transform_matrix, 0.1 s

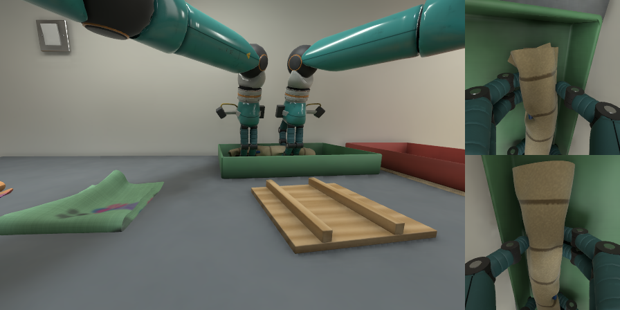R 742 -158 31, 35 3 -94, -93 -11 -35, 31, tips 0 -24 146, 12 23 147, -12 24 146. L 729 -37 28, 34 3 -94, 94 10 34, 30, tips 0 24 145, 12 -22 146, -12 -23 146. Base. Head 0 10. Camera 180 0 114, 98 0 -17, 0 -100 0
right matrix: 0.111 -0.930 0.350 0.742 -0.994 -0.106 0.034 -0.158 0.006 -0.352 -0.936 0.031; gripper: 0.031; thumb: 0.000 -0.024 0.146; index: 0.012 0.023 0.147; middle: -0.012 0.024 0.146
left matrix: -0.102 0.935 0.339 0.729 0.995 0.097 0.031 -0.037 -0.004 0.341 -0.940 0.028; gripper: 0.030; thumb: 0.000 0.024 0.145; index: 0.012 -0.022 0.146; middle: -0.012 -0.023 0.146
base: 0.000 0.000 0.000
head: 0.000 0.174

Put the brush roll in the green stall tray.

right matrix: 0.111 -0.930 0.350 0.741 -0.994 -0.106 0.034 -0.157 0.006 -0.351 -0.936 0.031; gripper: 0.032; thumb: 0.000 -0.028 0.146; index: 0.012 0.027 0.147; middle: -0.012 0.027 0.146
left matrix: -0.103 0.935 0.340 0.728 0.995 0.098 0.031 -0.037 -0.004 0.341 -0.940 0.028; gripper: 0.034; thumb: 0.000 0.028 0.145; index: 0.012 -0.031 0.147; middle: -0.012 -0.027 0.146
head: -0.001 0.176
